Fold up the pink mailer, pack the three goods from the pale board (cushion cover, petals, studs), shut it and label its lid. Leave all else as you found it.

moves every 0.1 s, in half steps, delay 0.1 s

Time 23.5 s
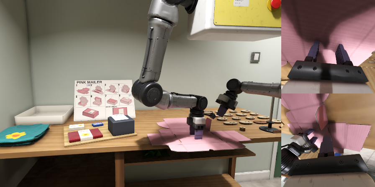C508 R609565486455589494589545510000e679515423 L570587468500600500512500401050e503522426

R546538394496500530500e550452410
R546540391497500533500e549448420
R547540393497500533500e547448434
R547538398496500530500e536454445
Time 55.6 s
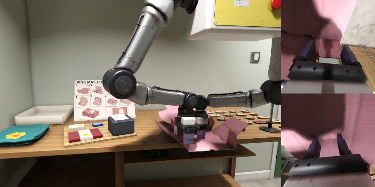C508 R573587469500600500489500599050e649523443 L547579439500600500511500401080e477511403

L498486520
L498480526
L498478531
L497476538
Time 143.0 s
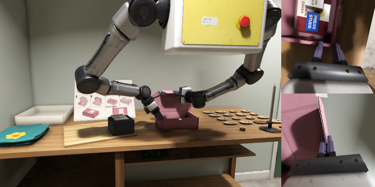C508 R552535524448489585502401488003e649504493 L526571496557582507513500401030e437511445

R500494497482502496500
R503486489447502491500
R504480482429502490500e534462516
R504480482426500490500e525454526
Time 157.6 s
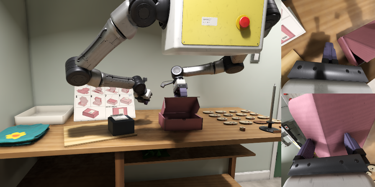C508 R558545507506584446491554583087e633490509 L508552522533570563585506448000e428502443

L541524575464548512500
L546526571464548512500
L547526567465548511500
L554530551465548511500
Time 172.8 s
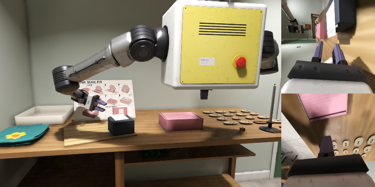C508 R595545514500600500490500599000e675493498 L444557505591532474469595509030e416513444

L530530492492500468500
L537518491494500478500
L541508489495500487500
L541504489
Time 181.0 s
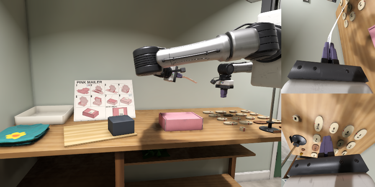C508 R634545533500600500445500583000e712492555 L560510524575521562484598486000e503492416

L571506556499474501500e513460570
L570510551499474501500e516458570
L569516544499472501500
L565520537499470501500
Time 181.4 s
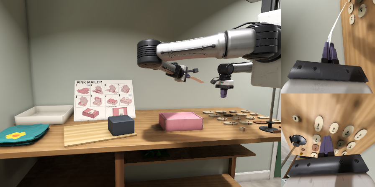C508 R634545533500600500445500583000e712493555 L575512535563523575485597483000e505484430

L560524530499468501500e528492566
L556526523499468501500e533504564
L553530517499468501500e534506563
L548532510499466499500e537506563
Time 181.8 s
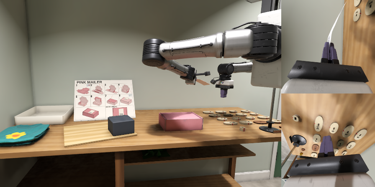C508 R634545533500600500445500583000e712493555 L587517541545524586489597479000e511482444

L541532506499466499500e542508563
L535534501499464501500e547504564
L531536496499464501500e551496565
L525538491499464501500e555488567
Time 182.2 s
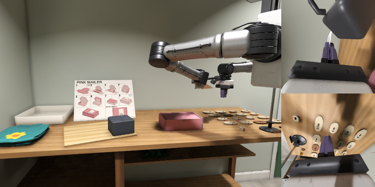C508 R634545533500600500445500583000e712492555 L596524542522525594494597476000e519483457

L520536488500464500500e562482568
L514538483499462499500e567480566
L509536479497460500500e577474568
L502538474497458500500e584472566
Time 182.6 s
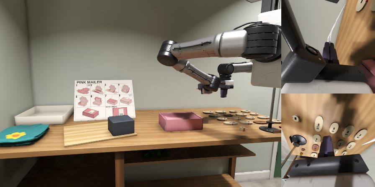C508 R634545533500600500445500583000e712492555 L600532539497526597501597474000e532480470

L496540469499456501500e589476563
Re500496500 L488538461499454501500e590476556
Re500498500 L479536455499452499500e586478546
L469532451499452499500e574484535
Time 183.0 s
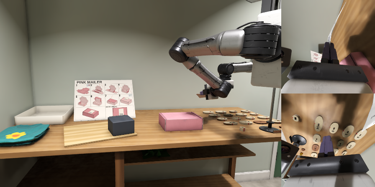C508 R634545533500600500445500583000e712492555 L598540532468526591509596475000e549475482

L466526448497456500500e561488525
L463522446497460500500e549486519
L460516443499462499500e540488513
L458510440499464499500e526486508
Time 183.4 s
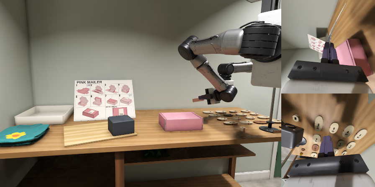C508 R634545533500600500445500583000e712492555 L591545521443527577516596478000e563471488

L453502439499466499500e509482503
L448492439497468497500e497474497
L439480439497470497500e486462492
L441468443499474499500e483452489
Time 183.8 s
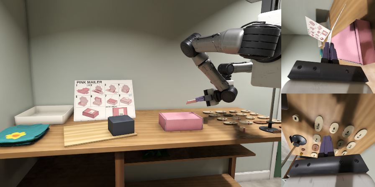C508 R634545533500600500445500583000e712492555 L583545510429528564521596481000e566468489

L449464454499480499500e483454486
L461466466499486499500e478458485
L470470474499490499500e483464486
L478476479499492499500e488470489
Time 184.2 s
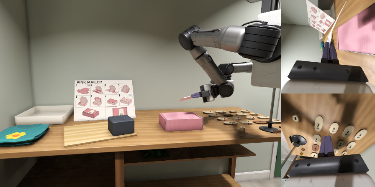C508 R634545533500600500445500583000e712492555 L572538501420529553524596484000e562458486

L486480486e494476492
L491488492e497482494
L496492496500498500500e497490497
hold
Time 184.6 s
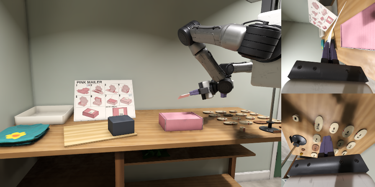C508 R634545533500600500445500583000e712492555 L569534497419530550525596484000e561453484

hold
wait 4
L499500499
hold
hold
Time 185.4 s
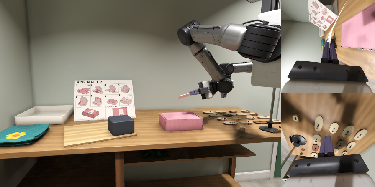C508 R634545533500600500445500583000e712492555 L569533497418529550525596484000e560453484

hold
B500499503
B498496513
B495491528
B493486544
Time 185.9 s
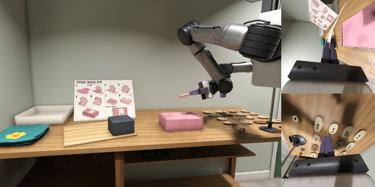C508 R633545533500600500443500582000e711492556 L568533496417529548525596485000e560453483

B490481557
L501500501 B487479567
B485477573
B484477575
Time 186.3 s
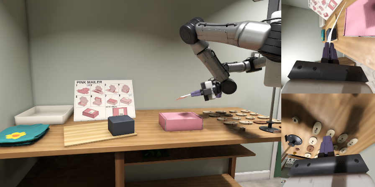C508 R624545530500600500430500571000e699492565 L566533482410529533527596489000e560453470

B482478574
B483481568
B485485559
B487489547
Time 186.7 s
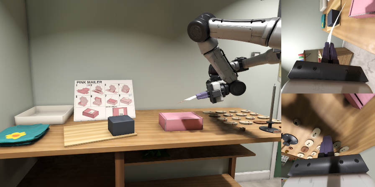C508 R615545522500600500417500556000e680492573 L568533464406530515529596495000e564453451

B491493533
B496496517
hold
hold
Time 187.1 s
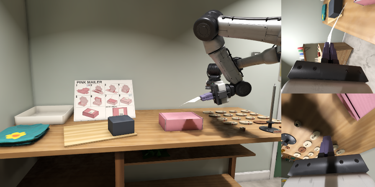C508 R611545518500600500413500549000e670492574 L569533456405529507529596498000e568453441

hold
hold
hold
hold
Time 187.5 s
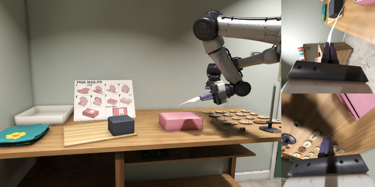C508 R611545518500600500413500549000e670492574 L569533456405529507529596498000e567453441

hold
R483504500500510500500 L499510524502508504500
R462506502500522500500 L498522551503518511500
R436510503500534500500 L496538585506528517500e522552538
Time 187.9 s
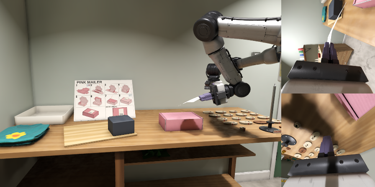C508 R609546518500600500415500553000e669493574 L569535459404527510527596497000e568453442

R422514503500544500500 L497548605506536520500e502580521
R412516502500548500500 L496552615506540522500e490594507
R411516503500550500500 L496552612508540524500e490600502
R411516503500550500500e463508484 L498550606509538522500e493594496
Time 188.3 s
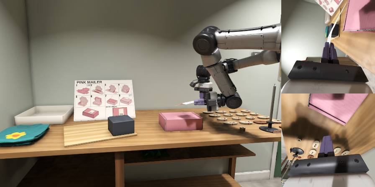C508 R592549519501600500435501576000e658495570 L568544480407512535512599497000e570468447

R414514503501550501500e441514466 L499546591506532520500e494584492
R411514503501550501500e438516463 L501542559505522513500e497570489
R412518502501548501500e441516460 L501540528500512506500e494560486
R426520502501544501500 L499540510e491556478
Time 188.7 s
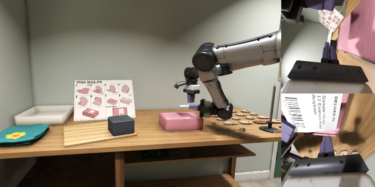C508 R574552520501600500466500594000e646498563 L568554496414500552500600500000e569485446

R445526503500538500500 L500544503500502500500e492558476
R463534504499524501500 L501542499e494558475
R476540502 L501538499e495550476
R489544500 L500526500e497538480
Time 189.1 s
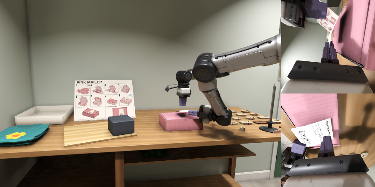C508 R564558520501600499488501599000e637502556 L568562497415500553500600500000e568497441

R494544500 L500520500e498530484
R499538501
R500530500
R501524501 L499500501
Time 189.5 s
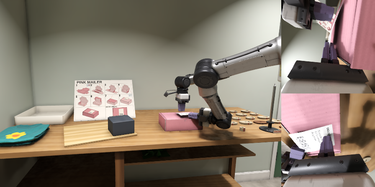C508 R563566521500600499488501599000e636506554 L568565497415500553500600500000e567503438

R500520500
R500516500
R500512500 L500500500500500500513
hold
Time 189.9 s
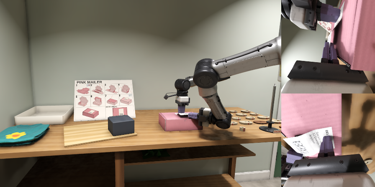C508 R563570520500600499488501599000e636508553 L568565497415500553500600500000e567503438

hold
hold
hold
hold
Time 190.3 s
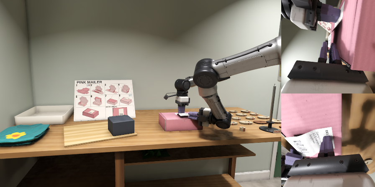C508 R563570521500600499488501599000e636508553 L568565497415500553500600500013e567503438

hold
hold
L504500496
L510498493e496510490
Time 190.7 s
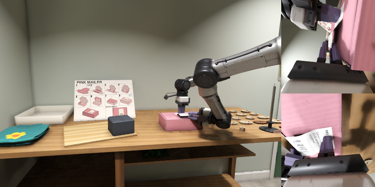C508 R563570521500600499488501599000e636508553 L568565497415500553500600500013e567503438

L518498490e495514487
L521498487e495516485
L522496488e498518487
L521496487e497514489
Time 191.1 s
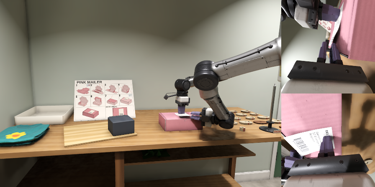C508 R563570521500600499488501599000e636508553 L571565495415500553500600500013e566505436

L517498488
L515498490
L528494482
L547494473500500500517e496550458
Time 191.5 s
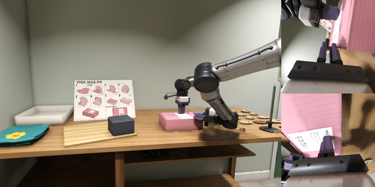C508 R563570520500600499488501599000e636508553 L575564493415500553500600500013e566507435

R500498500 L552484469e491584420
R501484499501500499530 L545472468e494588408
R501474496 L533456477e497564425
R498474496 L525448485e500544442
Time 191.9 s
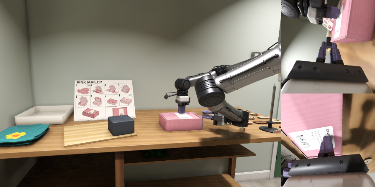C508 R563568520501600500488500599000e636507553 L585560486415501553500600499020e565520423

R502484480 L515458493e501526465
R506490456 L507480496e501512484
R509496442 L503496497
R509500442
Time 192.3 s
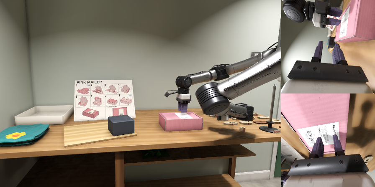C508 R563565516501600500488500599030e635506553 L588553485415500553500600500030e565526415

R506506456
R504510473
R501516487
R500522494
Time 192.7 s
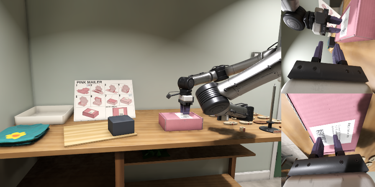C508 R564566506501600500488500599030e633508550 L588553485415500553500600500030e565527415

R501524499
R500520500
R500512500
hold
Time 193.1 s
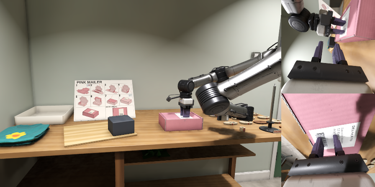C508 R565570506501600500488500599030e633510548 L588553485415500553500600500030e565527415

R500504500
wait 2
R500490500
R500468500
R504440501e502466518
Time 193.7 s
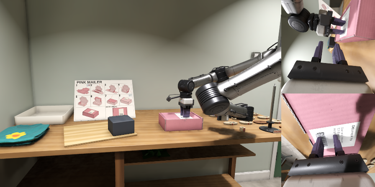C508 R565570506501600500488500599030e633510548 L588553485415500553500600500030e565527415

R513418504
R533416506500500500500
R555426509
R577438510
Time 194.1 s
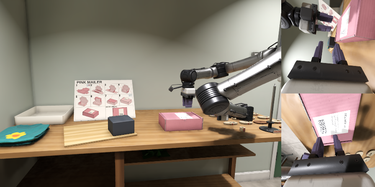C508 R569553506500600500488500599030e634503553 L588553485415500553500600500030e565527415

R591442512
R584452511
R565462510
R540476505
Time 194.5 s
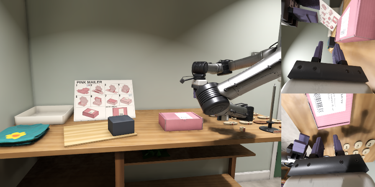C508 R584543508500600500488500599030e645498563 L588553485415500553500600500030e565527415

R517490502
hold
hold
hold
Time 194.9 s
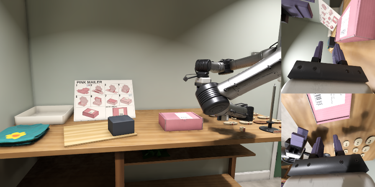C508 R589540509500600500488500599030e649496565 L588553485415500553500600500030e565527415

R501500501500500500540 L500498500499500499540
R504492510500500500540 L506484497497500494540e498506487
R508484521500500500540 L511466494493500487540e498512476
R511474535500500500540 L518446490488500480540e502520469
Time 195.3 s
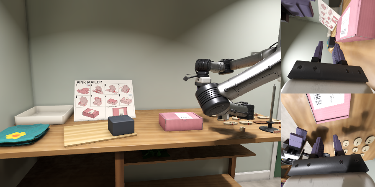C508 R590539510500600500488500599030e649496565 L589551484415503553503600498033e565527414

R515470545500500500540 L521434487485500475540e505520474
R514472541500500500540 L520438488488500478540e512526478
R511480529500500500540 L517454491490500485538e519532483
R505488515500500500540 L508476494494500492500e517526488
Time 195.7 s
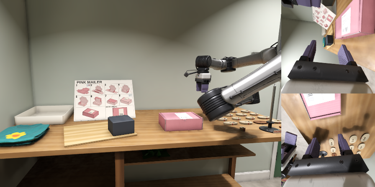C508 R593533518500600500488500599059e655492569 L593539482417521552518598489069e566531408

hold
hold
R500500500
hold
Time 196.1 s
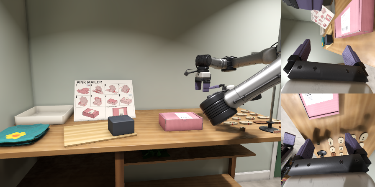C508 R593532519500600500488500599094e657491570 L593537482418524551521597487094e568534407

hold
hold
hold
hold
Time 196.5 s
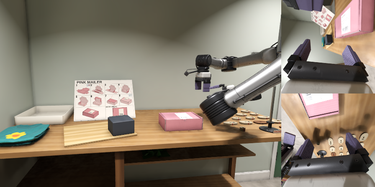C508 R593533519500600500488500599094e657491570 L593537482418524551520597487094e568534407

hold
hold
hold
hold
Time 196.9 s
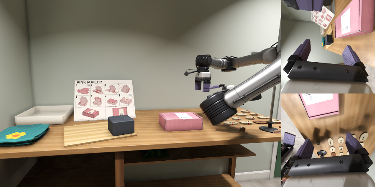C508 R593533519500600500488500599094e657491570 L593537482418524551520597487094e568534407

done
